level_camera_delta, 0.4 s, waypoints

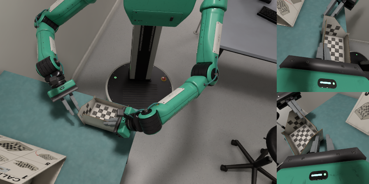R -197 794 399, 53 55 -65, -78 1 -62, 20. L -58 791 348, -76 61 22, 28 0 96, 1. Camera 879, 7 84 54, 100 -9 0

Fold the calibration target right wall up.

R515499495500500500500 L500506500500500500499
